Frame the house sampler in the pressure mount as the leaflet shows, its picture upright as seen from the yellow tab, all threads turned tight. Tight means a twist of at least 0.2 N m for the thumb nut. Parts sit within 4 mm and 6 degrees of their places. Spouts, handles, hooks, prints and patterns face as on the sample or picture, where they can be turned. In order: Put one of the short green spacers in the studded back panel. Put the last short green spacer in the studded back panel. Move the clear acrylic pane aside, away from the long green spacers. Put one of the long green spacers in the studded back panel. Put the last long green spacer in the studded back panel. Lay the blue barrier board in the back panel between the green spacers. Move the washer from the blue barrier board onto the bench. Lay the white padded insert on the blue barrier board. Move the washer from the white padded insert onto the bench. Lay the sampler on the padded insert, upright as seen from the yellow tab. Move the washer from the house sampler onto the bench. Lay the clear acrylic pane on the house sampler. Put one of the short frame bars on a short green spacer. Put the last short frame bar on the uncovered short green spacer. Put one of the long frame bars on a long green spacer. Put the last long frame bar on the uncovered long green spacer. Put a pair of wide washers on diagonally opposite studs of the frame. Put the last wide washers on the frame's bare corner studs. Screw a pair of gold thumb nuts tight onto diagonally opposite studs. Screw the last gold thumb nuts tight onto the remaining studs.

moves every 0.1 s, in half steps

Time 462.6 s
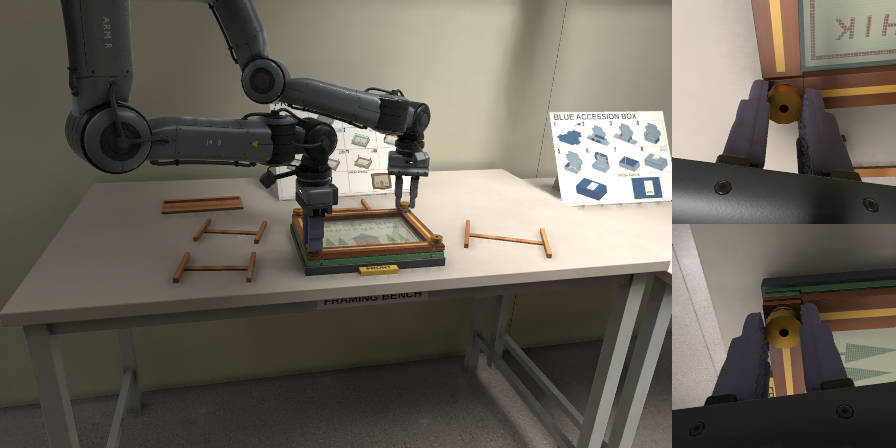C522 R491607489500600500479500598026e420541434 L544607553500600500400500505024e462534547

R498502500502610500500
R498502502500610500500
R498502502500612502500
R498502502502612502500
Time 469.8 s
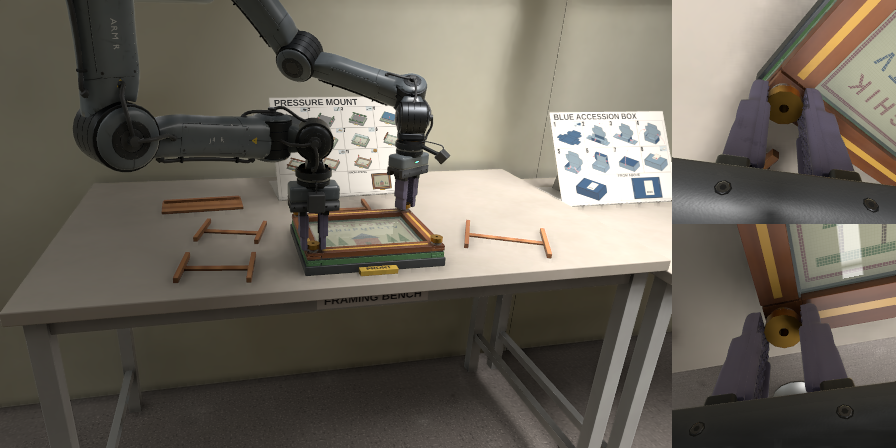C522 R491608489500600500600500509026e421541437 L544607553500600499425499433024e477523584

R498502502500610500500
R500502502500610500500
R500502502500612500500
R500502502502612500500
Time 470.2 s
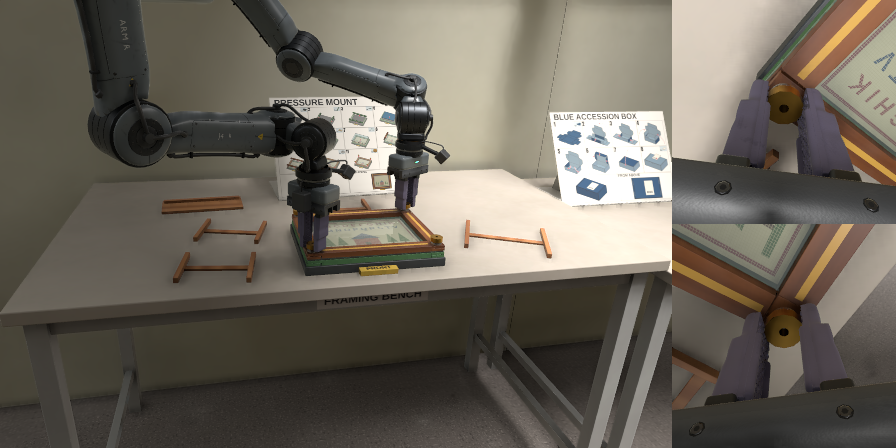C522 R491608489500600499573500431026e424541444 L544607553500600499425499433024e477523584

R498502502502610500500e495496529
R498502500500602500500e496498511
R500502500500564500500
R500502500500522500500e498500502
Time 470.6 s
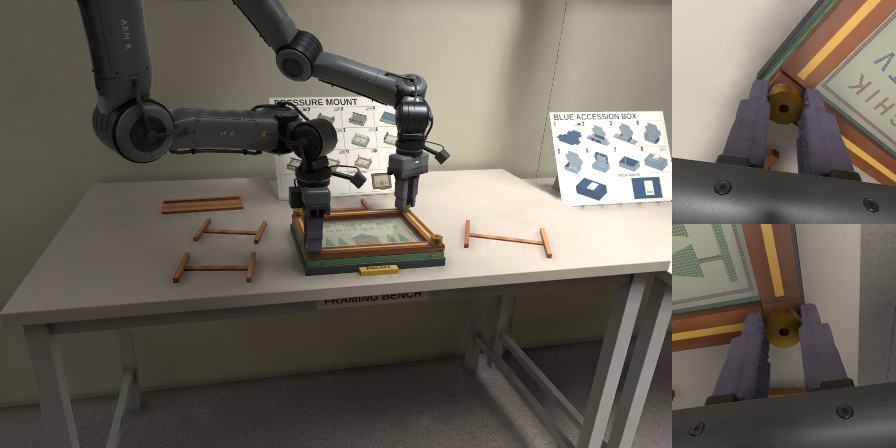C522 R490608489500600500521500402026e424540448 L544607553500600499425499433024e477523584

hold
hold
R500502500500500500512 L500504502502498500514
hold
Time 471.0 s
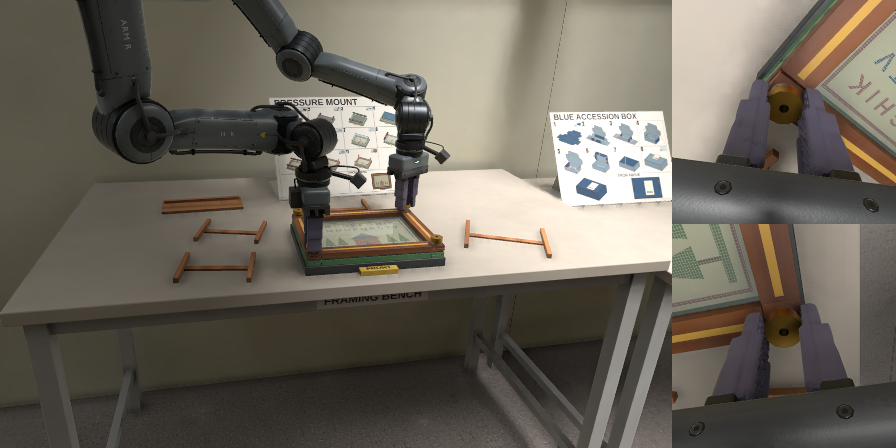C522 R490608489500600500520500402026e424541448 L544607553500600500426500433024e477523584

L500502502500500500500
R500502500500498500500
L500500500
hold
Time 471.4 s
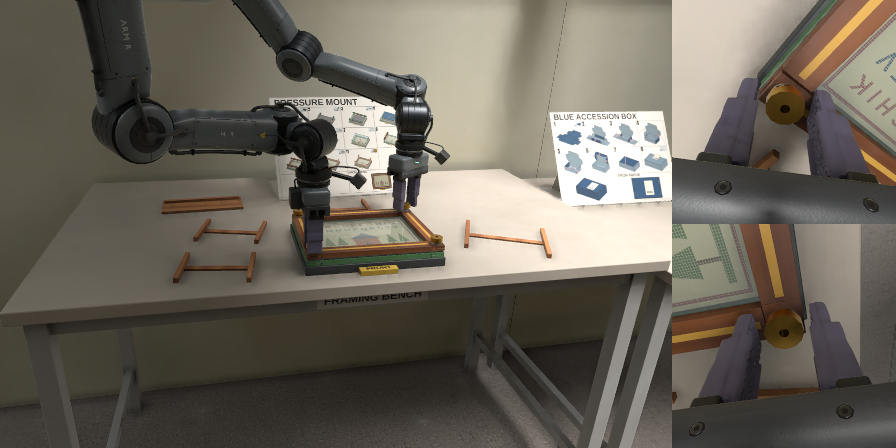C522 R491608489500600500521500402038e424541448 L544608553500600500426500433038e477523584

R500500500500492500500 L500500500500492500500
R500500500500452500500 L500500500500452500500
R500500500500412500500 L500500500500412500500
R500500498500394500500 L500500498500394500500e471526475
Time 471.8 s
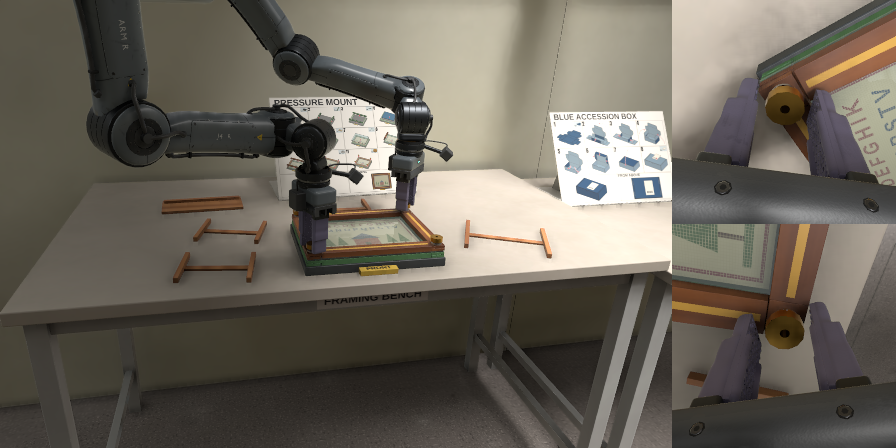C522 R491608489500600499562500422038e423541444 L544608553500600500463499407038e475525582

R500498500500390500500 L500500500502390500500
R498500500500392500500 L498502500502390500500
R500500500502392500500 L500500502500392500500e463526466
R500500500502392502500 L500500502500392500500
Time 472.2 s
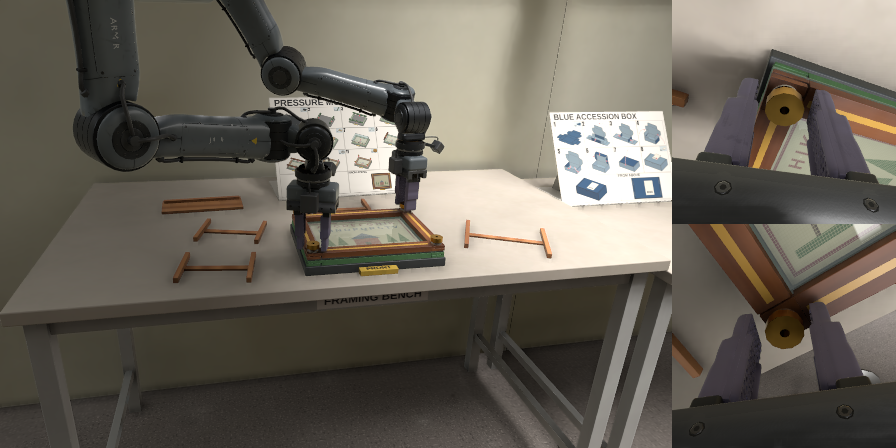C522 R490608489500600500600500495038e421541437 L544608553500600499546500411038e468530575

R500500500500392500500 L500500500502392500500
R502500500500392500500 L502500500502392500500
R500500500502392500500 L500500500500392498500
R498500502502392500500 L498500500500392498500
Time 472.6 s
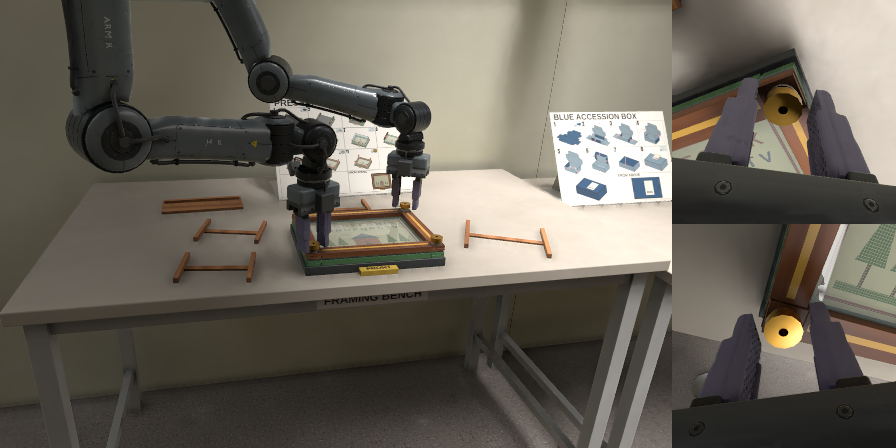C522 R490608489500600500570500571038e420541434 L544608553500600499597500475038e461535568

R498500500500392500500 L498500500502392500500
R502500500500392500500 L502500500502392500500
R502500500500392500500 L502500500500392500500
R500500500500392500500 L500500500500392500500
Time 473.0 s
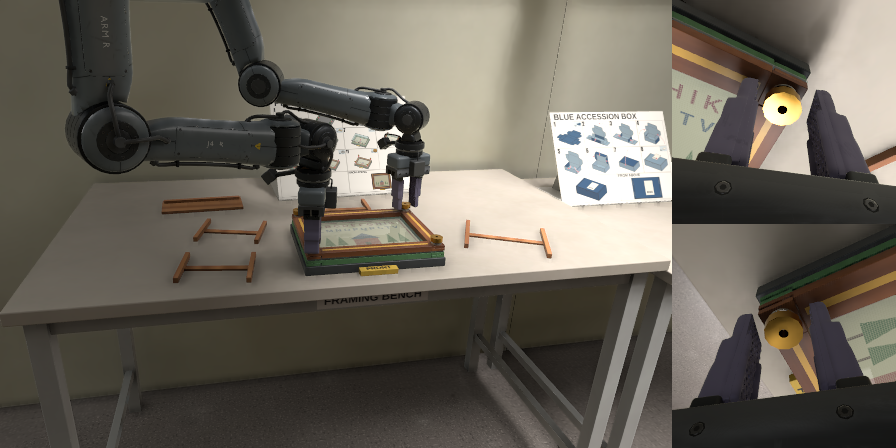C522 R490608489500600500493500600038e420541433 L544608553500600500583500556038e457537563

R500500500500390500500 L500500500500392500500
R500500500500390502500 L502500500500392500500
R500500500500392502500 L502500500502392500500
R500500502500392500500 L500500500502392500500
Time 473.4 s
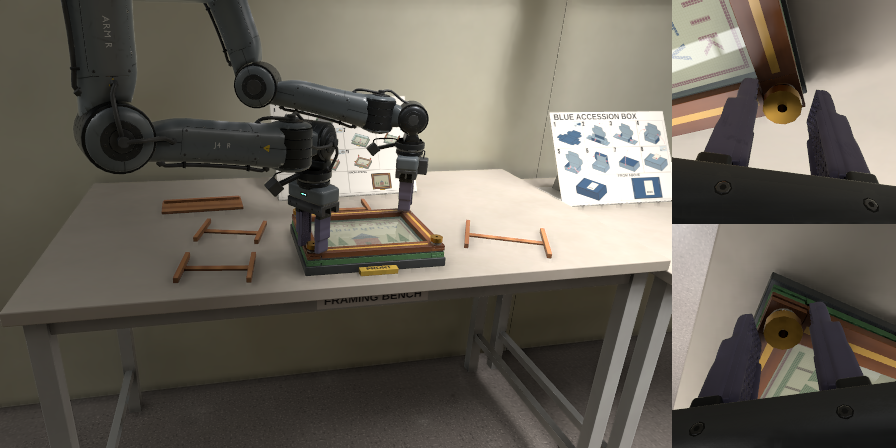C522 R490608489500600500420500561038e422541434 L544608553500600500513500599038e455537559

R500500500500392500500 L500500500500392500500
R500500500500392500500e531502504 L500500500500392500500
R500500502500392500500 L500498500500392500500
R502500500500392500500 L500500500500392500500
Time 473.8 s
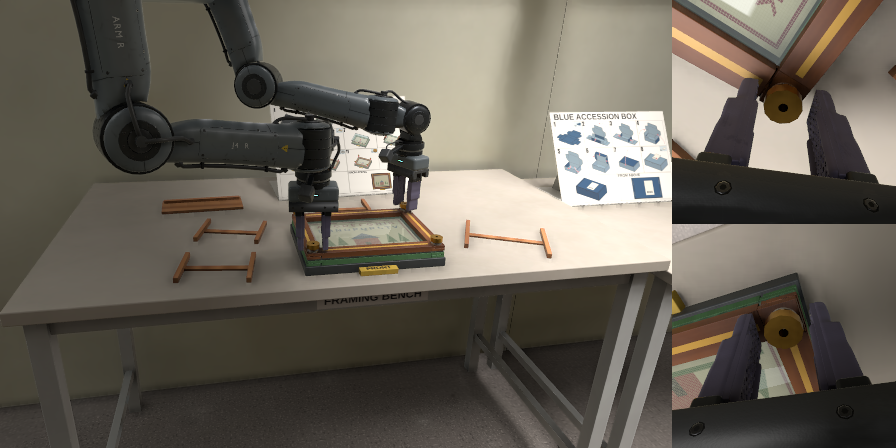C522 R490608489500600500400500491038e429541434 L544607553500600499443500582038e456537554

R500500500500392500500 L500500500502392500500
R500500500500392500500e526498499 L500500500502392502500
R500500500500400502462e513498504 L502500500500400500462e528484466
R498500500500438502500 L500500500500438500500
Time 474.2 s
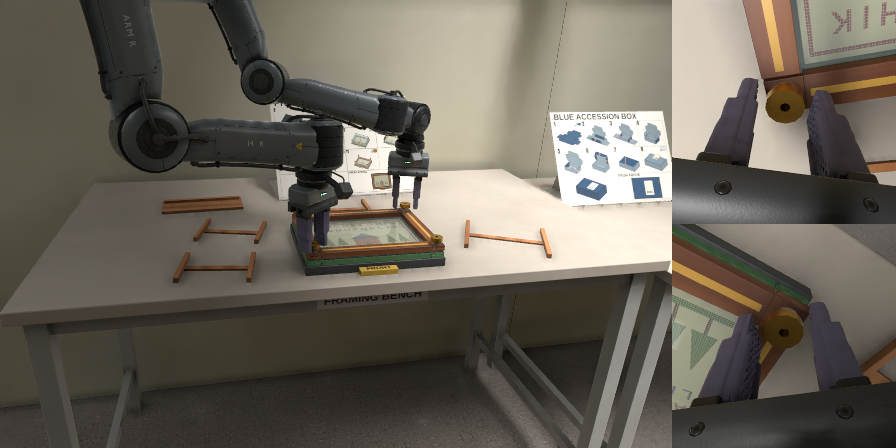C522 R490608489500600500443500418038e434541433 L544607553500600500400500508038e461534548

R500500500500480500500 L498500500
hold
L500500500500500500500
hold
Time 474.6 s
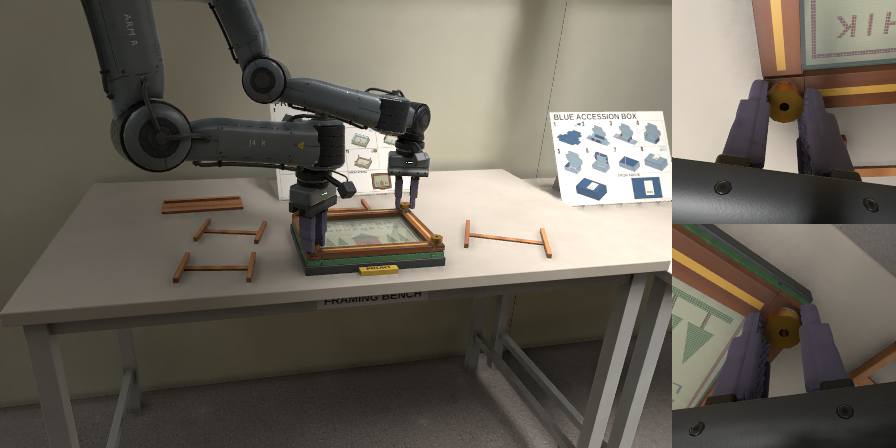C522 R491608489500600500446500416026e435540433 L544608553500600500400500505024e462534547

R498500500500508500500 L500500500500508500500
R498500500500546500500 L500500500500548500500
R498502500500588500500 L500500500500590500500
R498502500500608500500 L500500500500606500500
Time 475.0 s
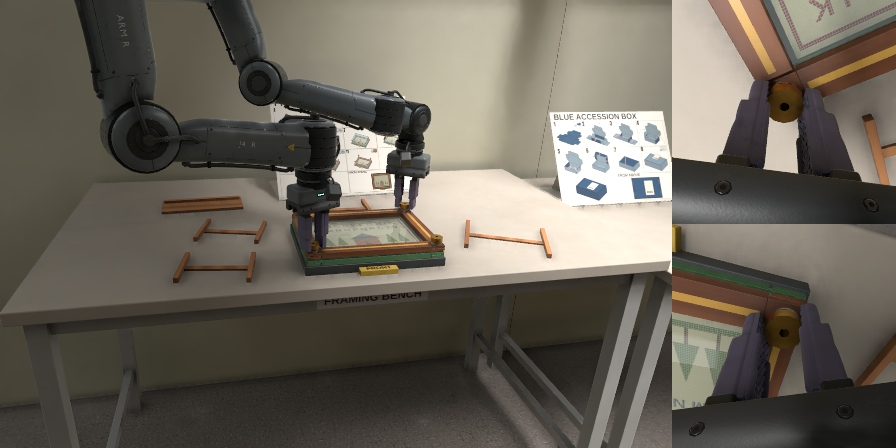C522 R491608489500600500415500448026e431541433 L544608553500600500413500549024e460535550

R498502500500612502500 L500500500500610500500
R498502500500612502500 L498500500500610500500
R498502500500610500500 L498500500500610500500
R498502500500610500500 L498500500500610500500
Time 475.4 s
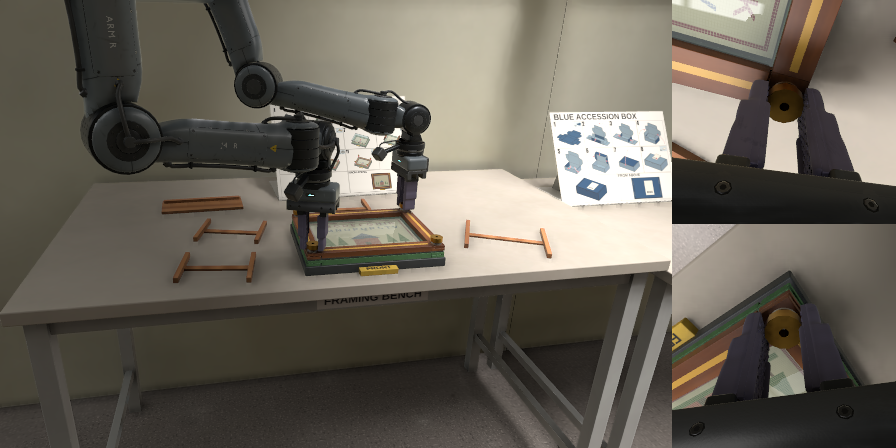C522 R491608489500600500404500529026e425541433 L545608553500600500478500598024e456537555

R498502500502612500500 L498500500500610500500
R500502500502612500500 L498500502500610500500
R500502500500610500500 L498500502500610500500
R500502500500610500500 L498500502500610500500
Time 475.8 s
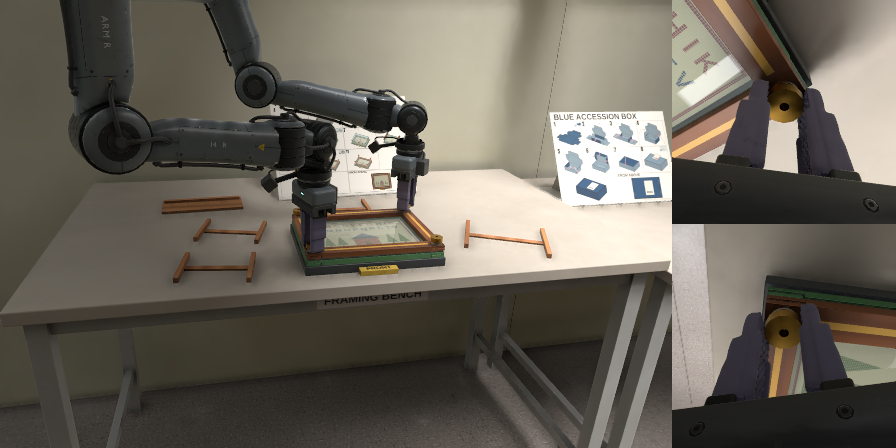C522 R491608489500600500459500591026e421541433 L545608553500600500559500581024e455537559

R500502500500610500500 L498500502500610500500
R500502500500610500500 L499500504502610500500
R500502500500610500500 L499502504502610500500
R500502500500610500500 L499502504502610500500
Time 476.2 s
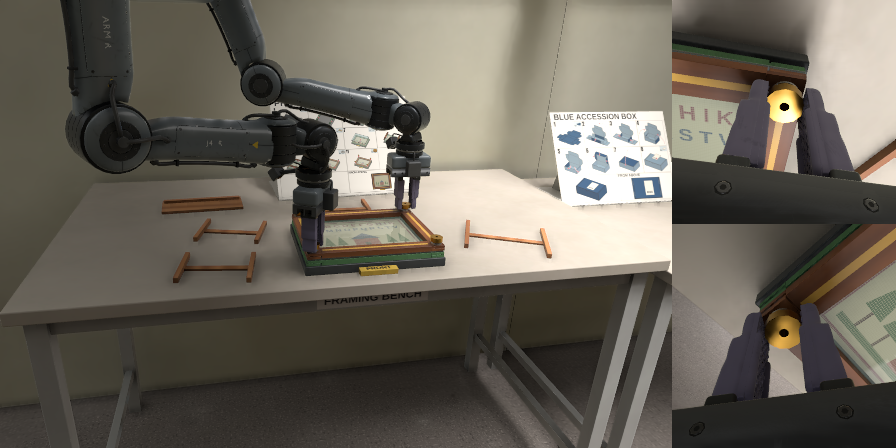C522 R491608489500600500542500591026e420541434 L544608552500600500600500510024e458536564

R500502500500608500500 L501502504502610500500
R500502500500608500500 L501502504502610500500
R500502500500608500500 L501502504502610500500
R500502500500608500500 L503502504500610498500
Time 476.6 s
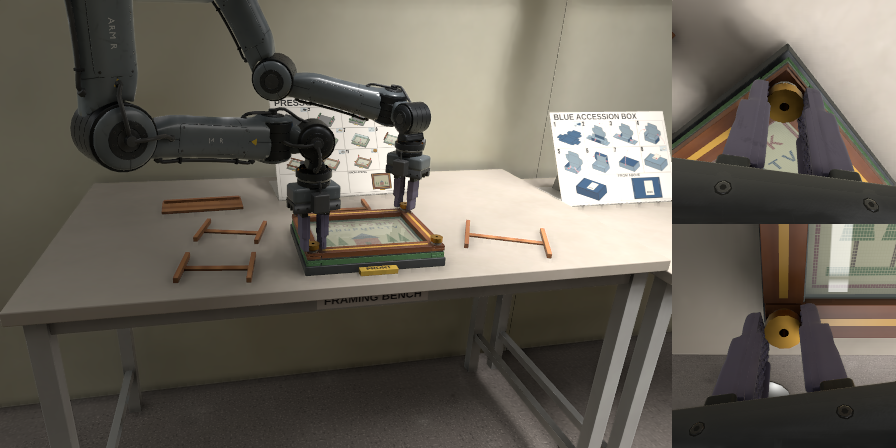C522 R491608489500600500596500529026e421541437 L544608552500600500573500432024e464534570

R500502500500610500500 L503502504500610498500e531480537
R500502500500610500500 L503502504500610498500
R500502500500608500500 L503502504500610498500
R500502500500608500500 L503502504500610498500e531474535
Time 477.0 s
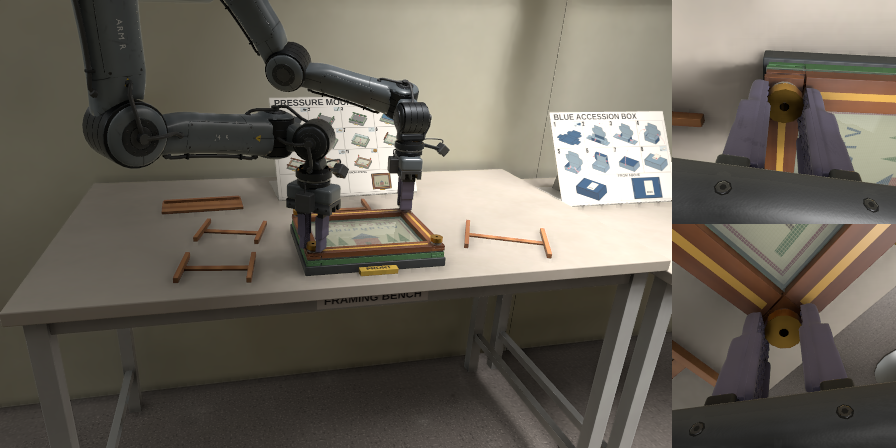C522 R491608489500600500590500457026e423541442 L544608553500600500508500400024e471528578

R500502500500608500500 L504502501500610498500
R498502500500608500500e499498529 L504502501500610498500
R500502502500602500500e496498521 L502502502500602498500
R500502500500562500500 L502502500500562500500
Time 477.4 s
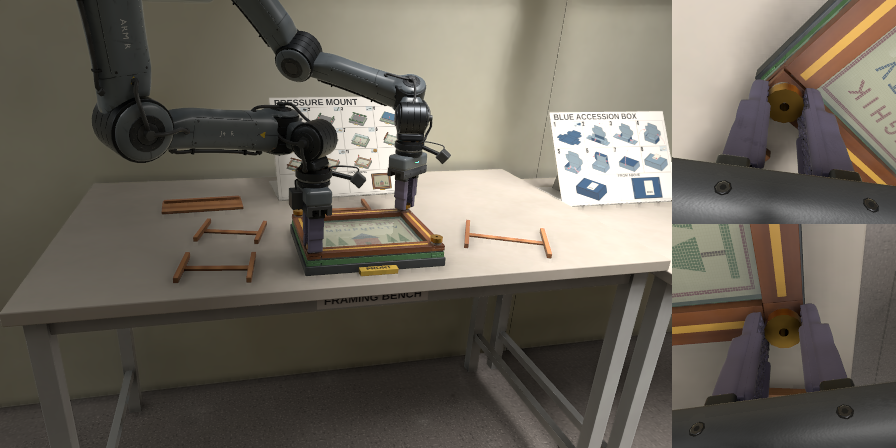C522 R490608489500600500525500403026e423540448 L544608553500600500429500430024e477523584

R500502500500520500500 L502502500500522500500
hold
hold
R500502500500498500512 L502502500500498498514
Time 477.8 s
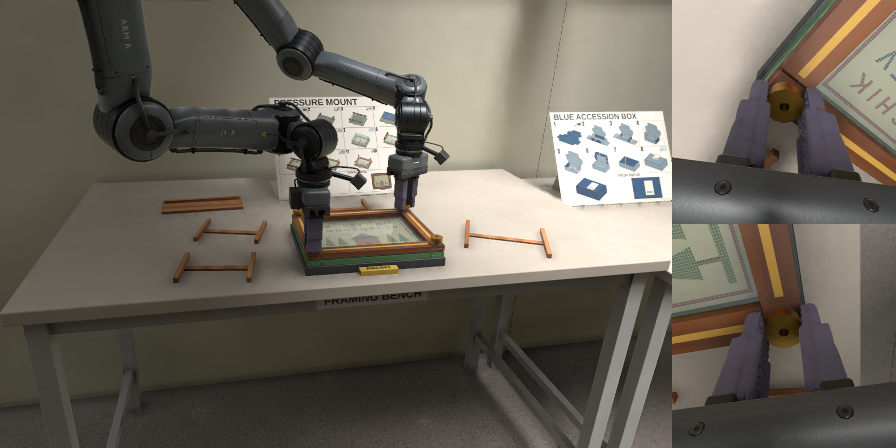C522 R490608489500600500520500402026e423540449 L544608553500600500426500433024e478522584

hold
L502502500500500500500
hold
hold
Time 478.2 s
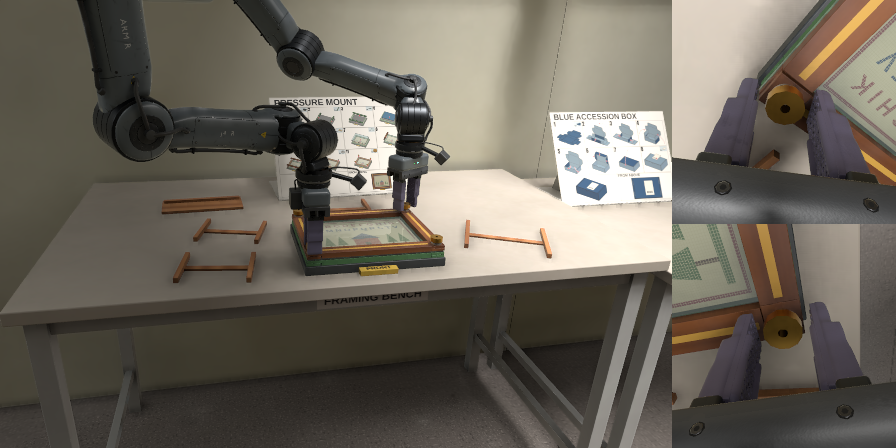C522 R490608489500600500520500402038e423540450 L544608553500600500426500433038e478522584

hold
R500500502500490500500 L500500500500492500500
R500500502500452500500 L500500500500452500500
R500500500500412500500 L500500500500410500500e476524480
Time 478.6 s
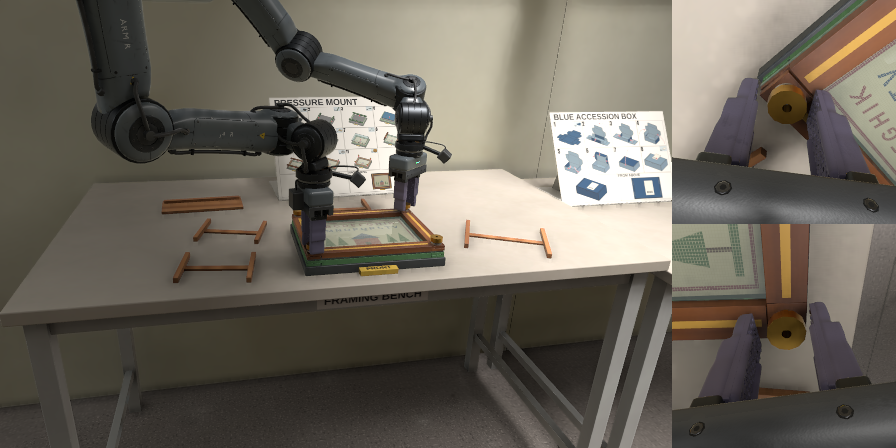C522 R491608490500600500536500407038e423540448 L544608553500600500437500422038e477523584

R500500498500394500500 L500500498500394500500
R500500498502390500500 L500500498500392500500
R500498502502392500500 L502500500502392500500e468528467
R500500500500392500500 L500502500502392500500
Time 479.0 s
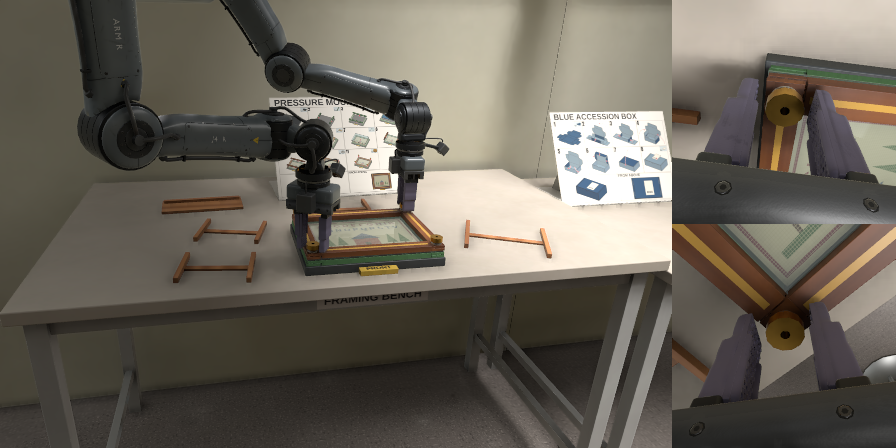C522 R490608489500600500597500474038e422541439 L544608553500600500526500403038e471529577

R500500498500392500500 L498502498500392500500
R500500500502392500500 L500498502500390498500
R500500502502392500500 L500500502500390500500
R500500500500392500500 L500502500500392500500
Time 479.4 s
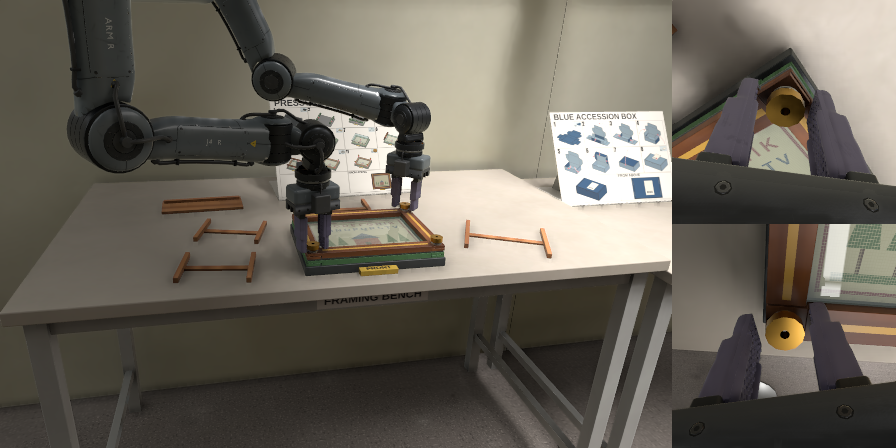C522 R490608489500600500583500556038e420541435 L544608553500600499590500456038e463534570

R500500500500392500500 L502500498502392500500
R500500500500392502500 L500500500502392500500
R500500500500392502500 L500500500500394500500
R500500500500392500500 L500500500500392500500
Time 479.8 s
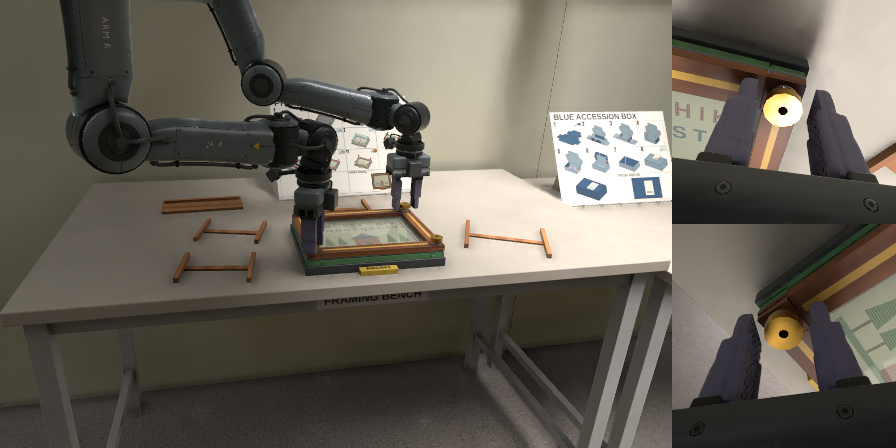C522 R490608489500600500514500599038e420541434 L544608553500600499593500537038e458536564

R500500500500392500500 L500500500502392500500
R500500500500390500500 L500500500502392500500
R500500502500390500500 L500500500500392500500
R500500500500392502500 L502500500500392500500
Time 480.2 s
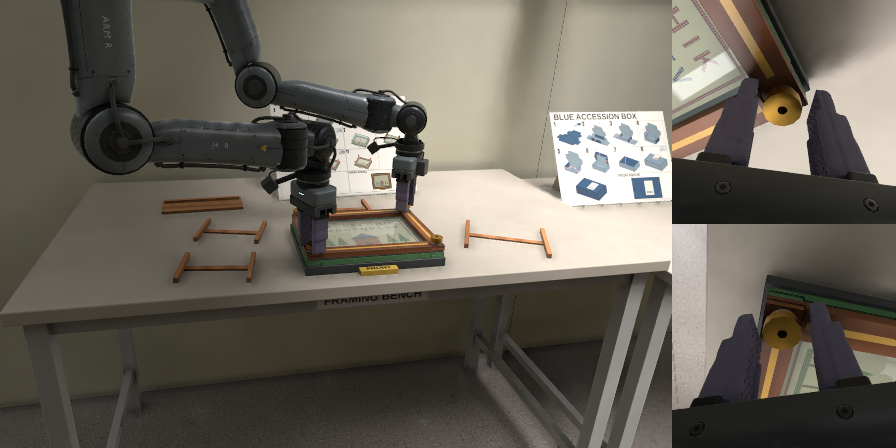C522 R490608489500600500435500576038e422541433 L544608553500600500533501594038e455537560

R500500500500392502500 L502500500502392500500
R500500500500392500500 L500498500502392500500
R502500500500392500500e531500502 L500498500500392500500
R500500500500392500500 L500500500500392500500
